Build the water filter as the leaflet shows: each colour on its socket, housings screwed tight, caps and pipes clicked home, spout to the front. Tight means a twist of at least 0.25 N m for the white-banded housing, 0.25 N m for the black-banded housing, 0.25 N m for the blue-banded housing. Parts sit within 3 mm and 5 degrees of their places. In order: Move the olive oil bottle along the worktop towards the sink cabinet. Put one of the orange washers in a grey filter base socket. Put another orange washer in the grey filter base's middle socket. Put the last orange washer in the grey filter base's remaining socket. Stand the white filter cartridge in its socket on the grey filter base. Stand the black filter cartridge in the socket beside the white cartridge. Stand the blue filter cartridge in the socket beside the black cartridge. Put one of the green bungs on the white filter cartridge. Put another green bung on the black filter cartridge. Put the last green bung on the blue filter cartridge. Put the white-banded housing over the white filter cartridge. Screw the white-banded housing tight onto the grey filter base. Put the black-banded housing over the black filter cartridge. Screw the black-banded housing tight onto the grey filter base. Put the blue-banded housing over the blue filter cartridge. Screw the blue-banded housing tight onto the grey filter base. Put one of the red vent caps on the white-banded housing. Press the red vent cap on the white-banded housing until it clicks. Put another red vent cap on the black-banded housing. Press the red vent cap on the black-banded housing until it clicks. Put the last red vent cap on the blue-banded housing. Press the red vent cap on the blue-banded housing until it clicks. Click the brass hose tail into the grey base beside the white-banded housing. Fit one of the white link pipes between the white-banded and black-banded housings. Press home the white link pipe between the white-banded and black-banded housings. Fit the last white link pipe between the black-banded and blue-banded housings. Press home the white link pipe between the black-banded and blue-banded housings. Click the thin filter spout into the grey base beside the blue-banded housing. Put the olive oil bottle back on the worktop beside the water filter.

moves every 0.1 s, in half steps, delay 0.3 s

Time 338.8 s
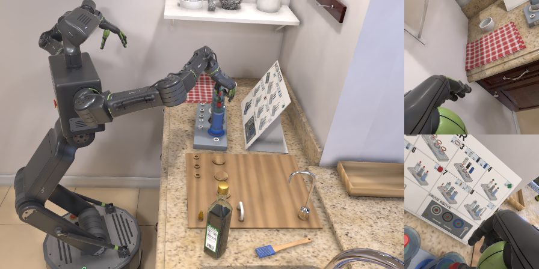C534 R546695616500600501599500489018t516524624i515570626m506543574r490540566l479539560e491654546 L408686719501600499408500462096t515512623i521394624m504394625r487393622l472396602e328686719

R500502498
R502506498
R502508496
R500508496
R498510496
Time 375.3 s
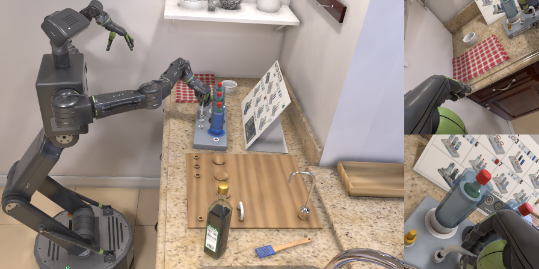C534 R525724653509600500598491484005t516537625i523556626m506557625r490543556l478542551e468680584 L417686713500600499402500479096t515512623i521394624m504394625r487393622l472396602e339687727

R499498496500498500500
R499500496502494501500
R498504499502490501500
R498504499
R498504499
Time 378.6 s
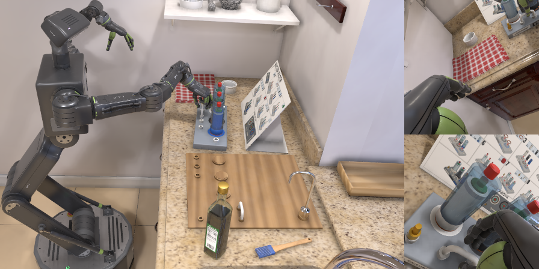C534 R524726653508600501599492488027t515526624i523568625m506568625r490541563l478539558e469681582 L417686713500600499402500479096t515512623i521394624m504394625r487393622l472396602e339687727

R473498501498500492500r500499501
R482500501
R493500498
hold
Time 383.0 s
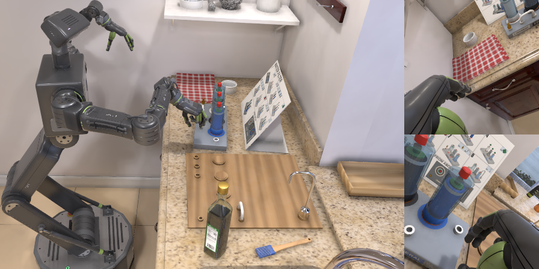C534 R516718590516599501599484494032t515523624i523570625m506571625r490540566l479539559e469678515 L417686713500600499402500479096t515512623i521394624m504394625r487393622l472396602e339687727

R527504378498498500500
R532504381498496500500
R536506382
R540506383500498500500
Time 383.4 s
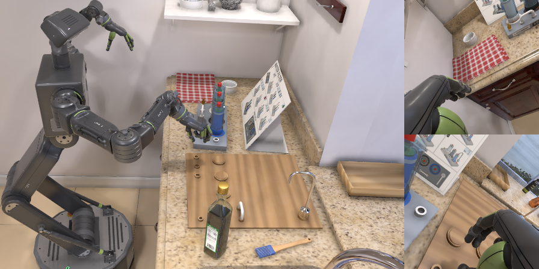C534 R521719564515599501599485497032t515523624i523570625m506571625r490540566l479539559e455680494 L417686712500600499402500479096t515512623i521394624m504394625r487393622l472396602e339687727

R543508386500496500500
R548508387e467498475
R554508387500498500500
R557510391500496500500
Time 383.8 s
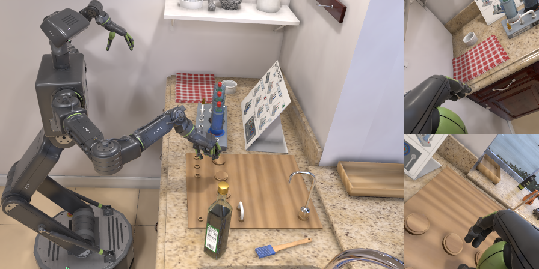C534 R530720538514599502599486499032t515523624i523570625m506571625r490540566l479539559e443682484 L417686712500600499402500479096t515512623i521394624m504394625r487393622l472396602e339687727

R560514396
R565512397498498500500
R563512408498496500500
R562512418
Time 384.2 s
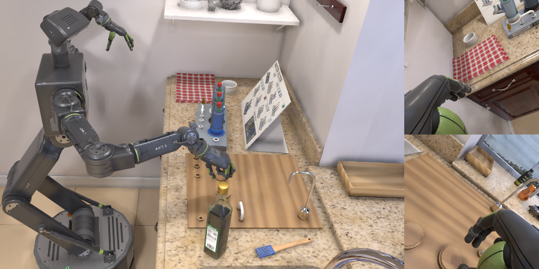C534 R542723514514599503599486501032t515523624i523570625m506571625r490540566l479539559e441682483 L417686712500600499402500479096t515512623i521394624m504394625r487393622l472396602e338686727

R551514440
R536514462498498499500
R518508481
hold
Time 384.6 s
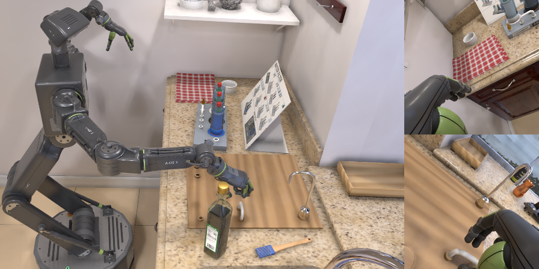C534 R554726497513599503599486503032t515523624i523570625m506571625r490540566l479539559e447683488 L417686712500600499402500479096t515512623i521394624m504394625r487393622l472396602e338686727

hold
hold
hold
R500498502
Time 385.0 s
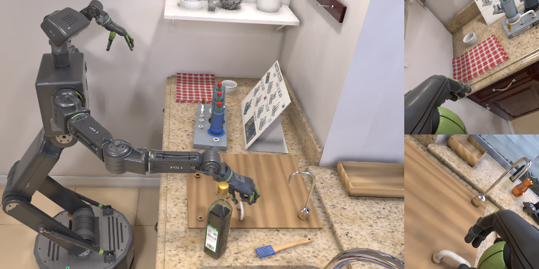C534 R558727493514599502599486504032t515523624i523570625m506571625r490540566l479539559e452685492 L417686712500600499402500479096t515512623i521394624m504394625r487393622l472396602e338686727

hold
hold
R499496502
hold
hold
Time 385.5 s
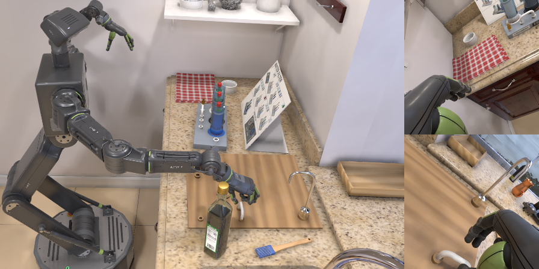C534 R558728494514599502599486504032t515523624i523570625m506571625r490540566l479539559e452685492 L417686712500600499402500479096t515512623i521394624m504394625r487393622l472396602e338686727

R496512501t500504500i500497500m500495500e497498497
R494526501
R494528500i500497500m500495500
R496522501t500503500i500497500m500495500
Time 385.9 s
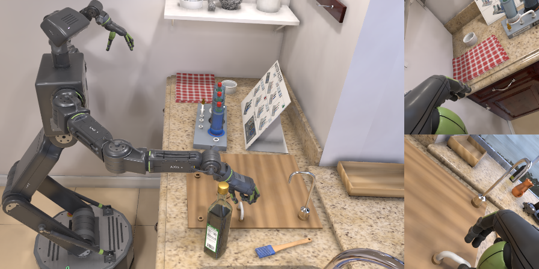C534 R558729494514599502599486504031t515524624i523569625m506570625r490540566l479539559e452685492 L417686712500600499402500479096t515512623i521394624m504394625r487393622l472396602e338687727

R498512500t500503500i500497500m500495500
Ri500497500m500495500
Rt500503500i500497500m500495500
Rt500503500i500497500m500495500
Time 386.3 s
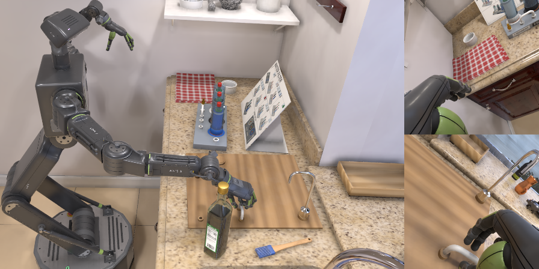C534 R558734494514599502599486504021t515528624i523565625m506563625r490540566l479539559e452686492 L417686712500600499402500479096t515512623i521394624m504394625r487393622l472396602e339687727

Rt500503500i500497500m500495500
Rt500503501i500497501m500495500
Rt500503501i500497501m500495500
Rt500499500i500496500m500499500
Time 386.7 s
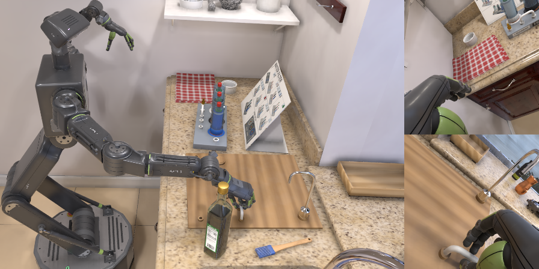C534 R558734494514599502599486504013t515532624i523562625m506557625r490540566l479539559e452686492 L417686712500600499402500479096t515512623i521394624m504394625r487393622l472396602e339687727

Ri500494499
Ri500494499
Ri500495500
Ri500496501
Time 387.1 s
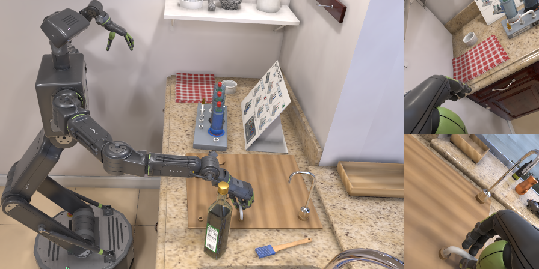C534 R558734494514599502599486504010t515531625i523557625m507555626r490540566l479539559e452686492 L417686712500600499402500479096t515512623i521394624m504394625r487393622l472396602e339687727

Rt500506499i500499500m500497499
Rt501513496i499496497m499494497r500501498l500500498
Rt502519494i498493495m499491496r500500497
Rt502519494i498492495m499492496r500500497l501500497
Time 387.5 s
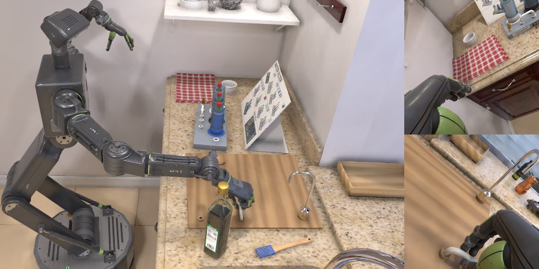C534 R558734494514599502599486504008t515531624i524554627m507554626r490540566l479539559e452686492 L417686712500600499402500479096t515512623i521394624m504394625r487393622l472396602e339687727

Rt502519494i498491496m499490496r500500497
Rt502518494r500500497l501501498
Rm500490495r500500497l500500498
R498494500r500500497l500500498
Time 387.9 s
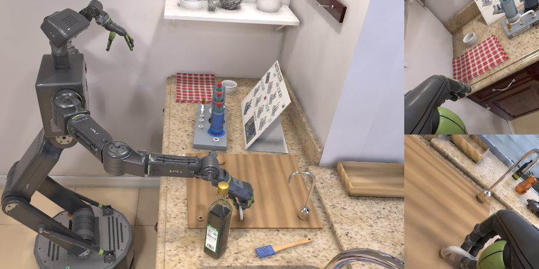C534 R558734494514599502599486504005t515534624i524554625m506554625r490540562l479539556e452686492 L417686712500600499402500479096t515512623i521394624m504394625r487393622l472396602e339687727

R498476500
R496454501r500501497l500501498
R484442502501502498500
R467444508
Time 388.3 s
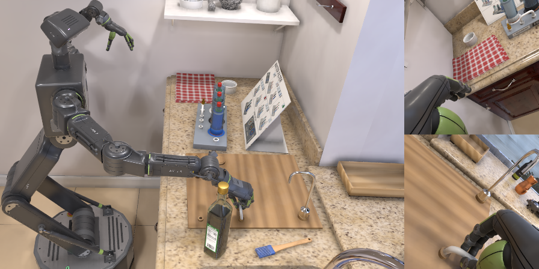C534 R558732494514599502599486504005t515534624i524554625m507553625r490540559l479540554e451686491 L417686712500600499402500479096t515512623i521394624m504394625r487393622l472396602e339687727

R447450528500502500500r500501499l500501499
R433456552
R427464578500502502500
R428474599r499501499l500501499
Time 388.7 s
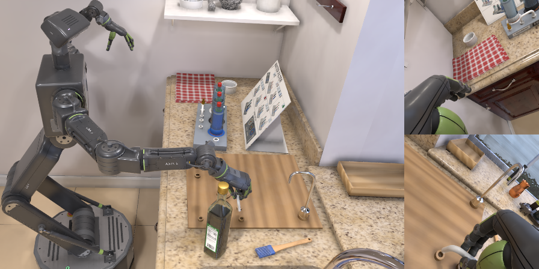C534 R551721497515599502599485503005t516534624i524554625m507553625r490541557l478541552e445682486 L417686712500600499402500479096t515512623i521394624m504394625r487393622l472396602e339687727

R433482612500502500500e483490492
R443484616e500488500
R447488618500502502500
R452492621500502502500
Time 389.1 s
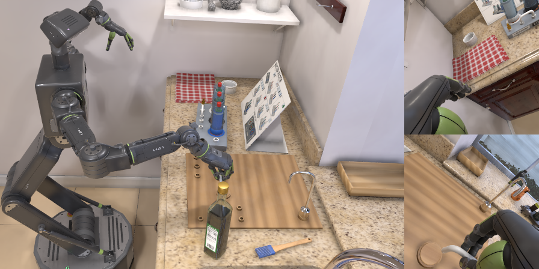C534 R536715516515599501599485501005t516534624i524554625m507553625r490542556l478542551e437680480 L417686712500600499402500479096t515512623i521394624m504394625r487393622l472396602e339687727

R458496620500502502500
R462496621502502501500
R467498622502502501500e563488554
R471498621500502500500e568484565
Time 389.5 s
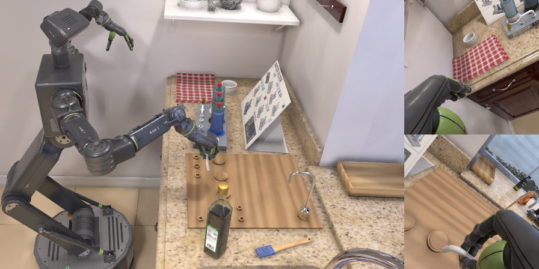C534 R525713542515599501599485500005t516534624i524554625m507553625r489542556l478542551e443679484 L417686712500600499402500479096t515512623i521394624m504394625r487393622l472396602e338687727

R473498622500502500500e571486579
R476500626500502502500e573490593
R482502624e566490599
R486504625500502500500e560492609
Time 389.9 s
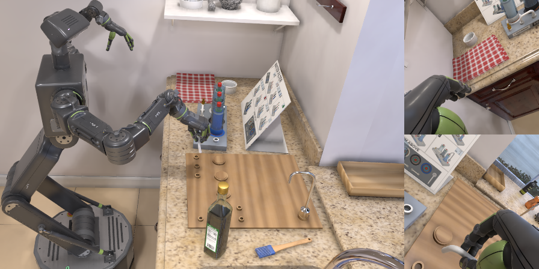C534 R518713570514599501599486498005t516534624i524554625m507553625r489542556l478542551e458676498 L417686712500600499402500479096t515512623i521394624m504394625r487393622l472396602e339687727

R493506626500504500500e554498616
R498508624e543498621 Le496498499
R506514622502502500500e530504620
R513516616e520506619
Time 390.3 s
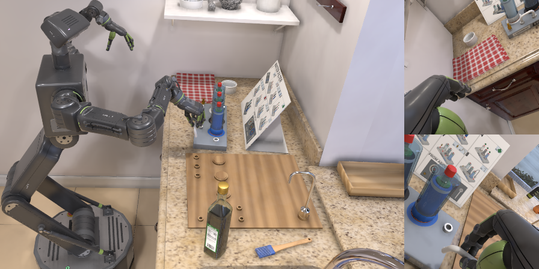C534 R515714598513599500599487496005t516534624i524554625m507553625r489542556l478542551e471675522 L417686713500600499402500479096t515512623i521394624m504394625r487393622l472396602e338686727

R524518597500502498500
R531522575
R530526544
R523528519502500500500
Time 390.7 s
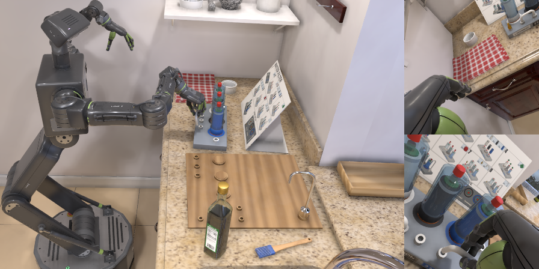C534 R519718623513599500599487494005t516534624i524554625m507553625r489542556l478542551e476676548 L417686713500600499402500479096t515512623i521394624m504394625r487393622l472396602e339687727

R513518503
hold
hold
hold
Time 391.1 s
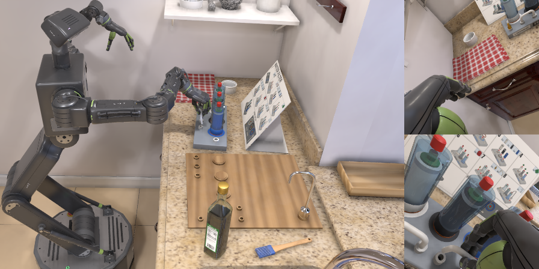C534 R524724630513599500599487493005t516534624i524554625m507553625r489542556l478542551e476679555 L417686713500600499402500479096t515512623i521394624m504394625r487393622l472396602e339687727

hold
hold
R499498496
R499498494
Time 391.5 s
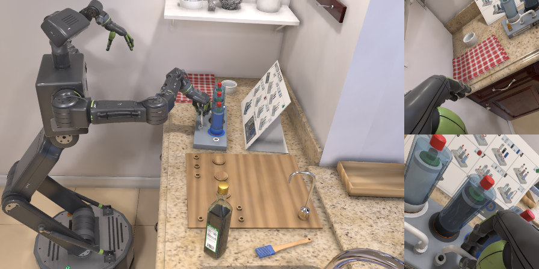C534 R524724630513599500599487494005t516534624i524554625m507553625r489542556l478542551e476679555 L417686713500600499402500479096t515512623i521394624m504394625r487393622l472396602e339687727

hold
hold
hold
R501498498498500507500
R501498498497500513500
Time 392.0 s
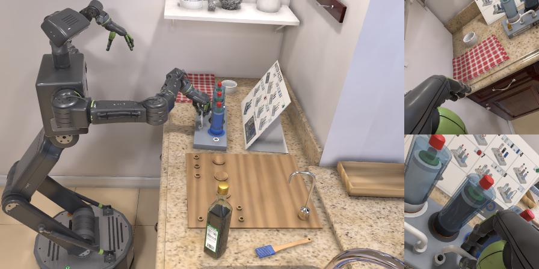C534 R524724629513599500599487494005t516534624i524554625m507553625r489542556l478542551e476679555 L417686713500600499402500479096t515512623i521394624m504394625r487393622l472396602e339687727

R501496498496498517500
R501498498495498522500
R501498498495498520500
R501498498495498514500
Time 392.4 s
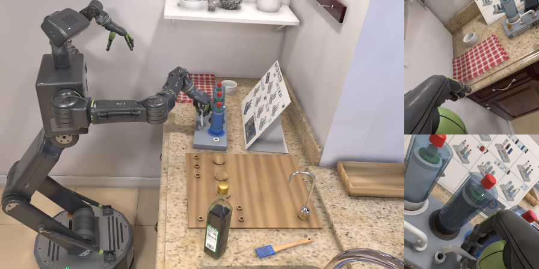C534 R524724629505600498600495494005t516534624i524554625m507553625r489542556l478542551e476679557 L417686713500600499402500479096t515512623i521394624m504394625r487393622l472396602e339687727

hold
R497496497500500502500
R497498497
hold
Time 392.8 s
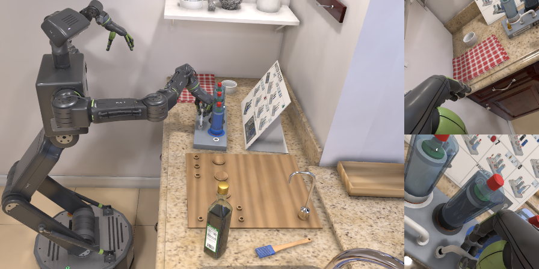C534 R524724629494600495600506496005t516534624i524554625m507553625r489542556l478542551e475679560 L417686713500600499402500479096t515512623i521394624m504394625r487393622l472396602e339687727

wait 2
R500500498
R500502498498500500500
R500504498
R500504498
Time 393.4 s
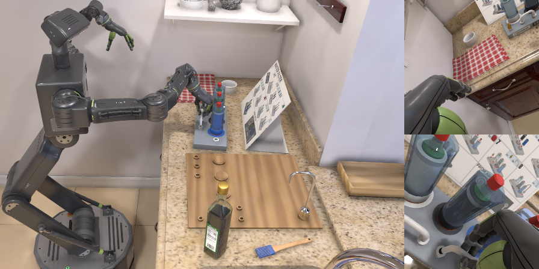C534 R524724629494600495600506495005t516534624i524554625m507553625r489542556l478542551e475679560 L417686713500600499402500479096t515512623i521394624m504394625r487393622l472396602e339687727

R500504498
R498504499
R498504499
R498504499i497490495r500501500
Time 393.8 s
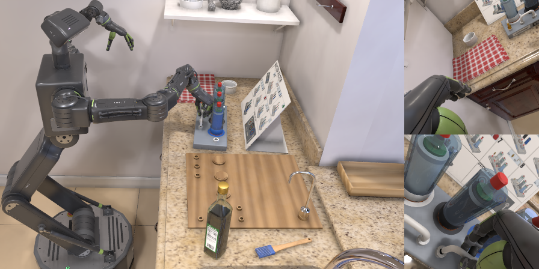C534 R524725630493600494600507495005t516534624i524554625m507553625r489542556l478542551e475679560 L417686713500600499402500479096t515512623i521394624m504394625r487393622l472396602e339687727

R500504498
R499504496
R499504496
R498506499e500498500
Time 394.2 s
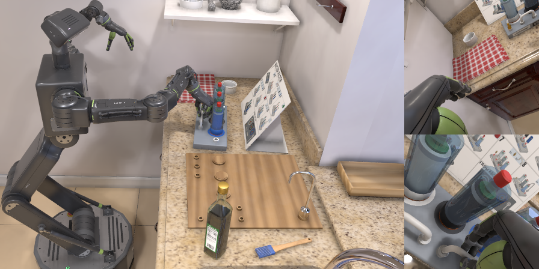C534 R524727630493600494600507495005t516534624i523553625m507553625r490543556l478542551e475680561 L417686713500600499402500479096t515512623i521394624m504394625r487393622l472396602e339687727

R498504499 Le500502500
R500502498
hold
L499498496
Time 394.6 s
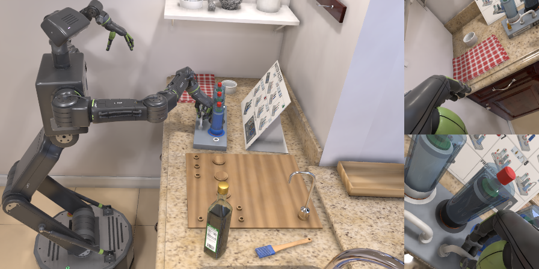C534 R524728630493600495600506495005t516534624i523553625m507553625r490543556l478542551e475680560 L417686713500600499402500479096t515512623i521394624m504394625r487393622l472396602e338686727

L499500496
hold
Ri499491497
hold
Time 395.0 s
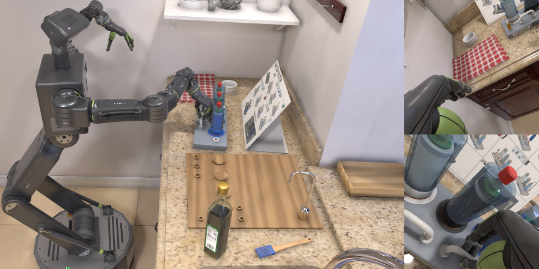C534 R524728630493600494600507496005t516533624i523553625m507553625r490543556l478542551e475681561 L417686713500600499402500479096t515512623i521394624m504394625r487393622l472396602e339687727

hold
Rt501514496i498493497m498493497
Rt500505499i499498499m499498499
Rt500499500i500501500m500501500
Rt500497500i500503500m501503500
Rt500496500i500505500m501505500
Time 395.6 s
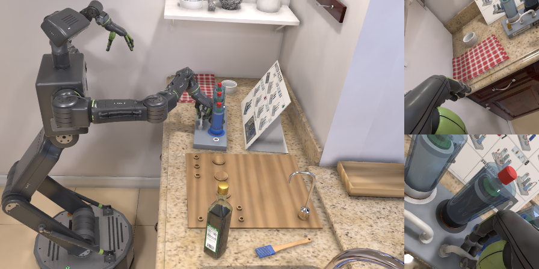C534 R524728630493600494600506495006t516533624i523553625m506553625r490543556l478542551e475681561 L417686713500600499402500479096t515512623i521394624m504394625r487393622l472396602e339687727

Rt500490499i500512500m500515499r500498503l501498503
Rt500493500m500512500r500497504l501497504
Rt500498500m499508500r500499505l500499504
Rt500502500i500503500m499501500r500499503l500499502
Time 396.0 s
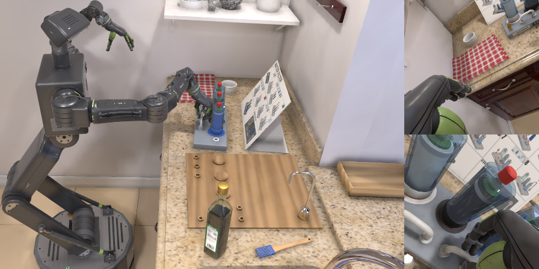C534 R525729630493600494600506495018t516527624i524560625m507560625r490542557l478542551e475681560 L417686713500600499402500479096t515512623i521394624m504394625r487393622l472396602e339687727

Rl500500502
R497494497r500500502
R497482497501500498500r500500502l501500502
R495468497502500493500r500500502
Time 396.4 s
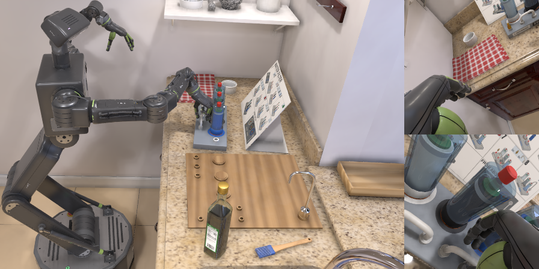C534 R524729630493600494600506495027t516525624i524567625m506567625r490540561l478540556e475681560 L417686713500600499402500479096t515512623i521394624m504394625r487393622l472396602e338687727

R485470498505500486500r500500502l501500502
R476480496505500480500r500500502
R468494496506500476500r500500502l500500502
R464500497507500478500
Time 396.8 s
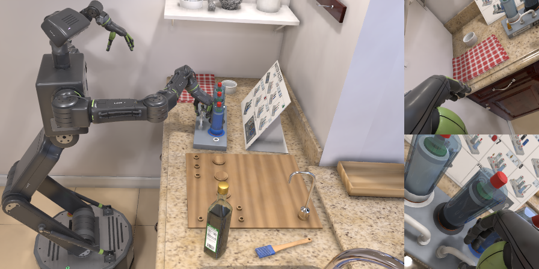C534 R524724630497600496600503496027t516526624i524567625m506567625r490540564l479539557e476680559 L417686713500600499402500479096t515512623i521394624m504394625r487393622l472396602e338687727

R475502498505498486500
hold
hold
hold
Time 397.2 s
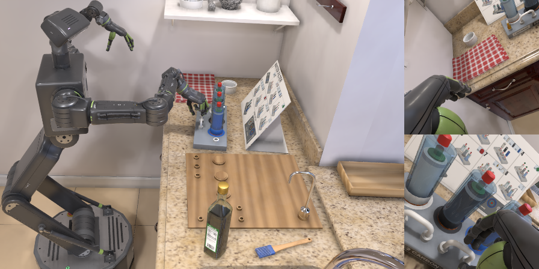C534 R518723629514599501599486496027t516526624i524567625m506567625r490540566l478539560e476680553 L417686713500600499402500479096t515512623i521394624m504394625r487393622l472396602e338687727

hold
R499502496
R501506496
R501508498
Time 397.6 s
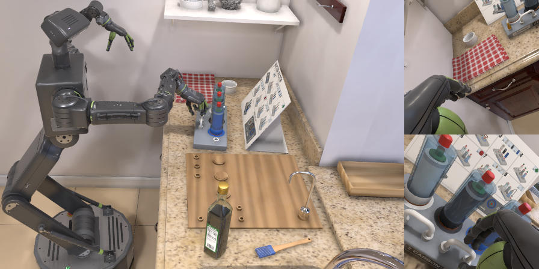C534 R518724630514599501599486496027t516526624i524567625m506567625r490540566l478539560e476680553 L417686713500600499402500479096t515512623i521394624m504394625r487393622l472396602e338687727

R500508498
R498510499
R497510497
R497510497
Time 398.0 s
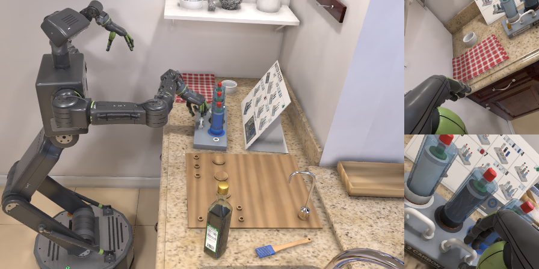C534 R518725629514599501599486496027t516526624i524567625m506567625r490540566l478539560e476681553 L417686713500600499402500479096t515512623i521394624m504394625r487393622l472396602e338687727

R497512497m500500501
R497516497
R497520497m500501502
R497524497
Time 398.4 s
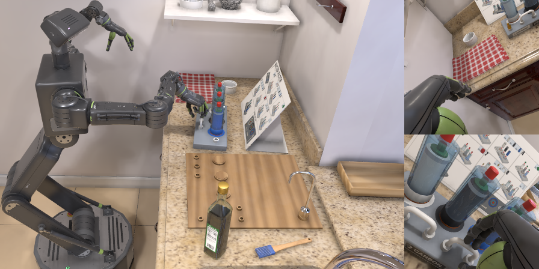C534 R518726629515599501599485496027t516526624i524567625m506567624r490540566l478539560e476682553 L417686713500600499402500479096t515512623i521394624m504394625r487393622l472396602e338687727

R497528497e500506502
R498532499m500502503 Le502500500
R498534499m500503504
R497538497i500499501m500503505
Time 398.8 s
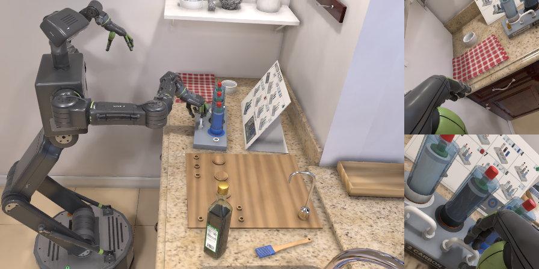C534 R518727629517599501599484496026t516526624i524567625m506566623r490540566l478539560e476682553 L417686712501600499402500479096t515512623i521394624m504394625r487393622l472396602e339687727

R497542497
R504500499500500502500m501504506
L506498499
Rm501505504
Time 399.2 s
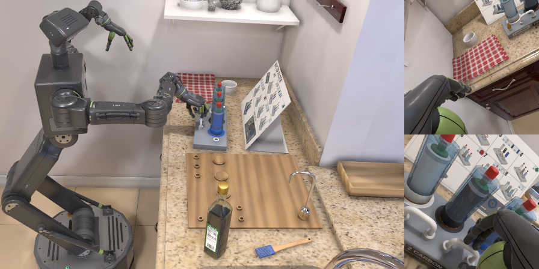C534 R519727630518598501598482496026t516526624i524567626m506566623r490540566l478539560e476682553 L416686712501600499402501479096t515512623i521394624m504394625r487393622l472396602e339687727

Ri500501499m500499498
hold
R495498497500500500500m499498497
R497492497
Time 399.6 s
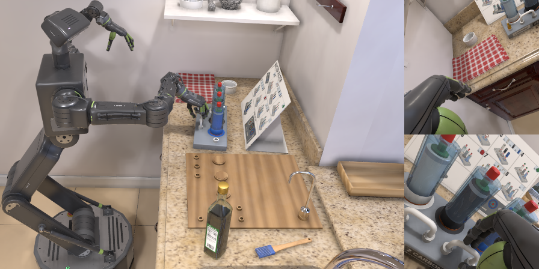C534 R520727630517599501598483496028t516526624i524566626m507570628r490540566l478539560e476682553 L418686713500600499402500479096t515512623i521394624m504394625r487393622l472396602e339687727

R497478497m500498499
R492464492
R477462483
R460466471
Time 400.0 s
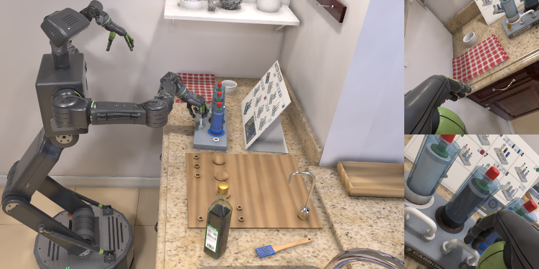C534 R519726630517599501598483496027t516526624i524568625m506568625r490540566l478539560e476681553 L417686713500600499402500479096t515512623i521394624m504394625r487393622l472396602e339687727

R440476459e499484465
R435486456e498486461
R445492462e498494469
R462496472e498496484
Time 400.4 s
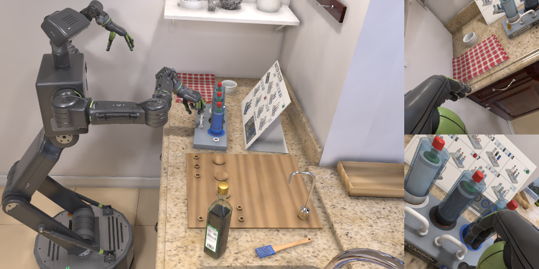C534 R513720625517599501598483496027t516526624i524568625m507567625r490540566l478539560e476678549 L417686713500600499402500479096t515512623i521394624m504394625r487393622l472396602e339687727

R482498486
hold
hold
R498498499
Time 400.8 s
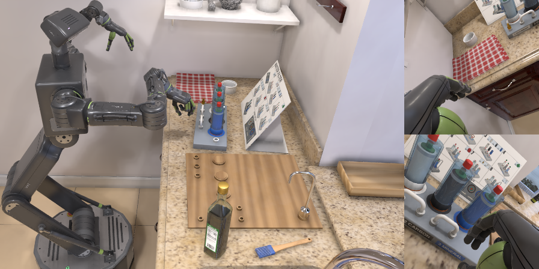C534 R503718618517598501598483496027t516526624i524568625m507567625r490540566l478539560e476676542 L417686712500600499402500479096t515512623i521394624m504394625r487393622l472396602e339687727

B501499503
B506494513
B514486530
B523479546
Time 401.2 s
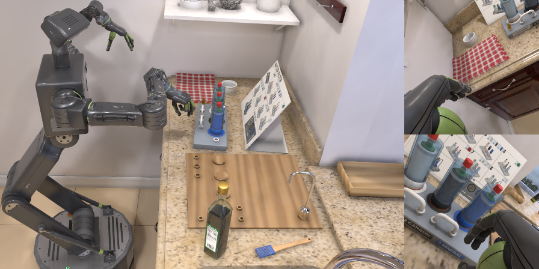C534 R503718619517599501598483496027t516526624i524568625m507567625r490540566l478539560e476676542 L417686713500600499402500478096t515512623i521394624m504394625r487393622l472396602e339687727

B529474558
B531472563
B531472564
B529474559
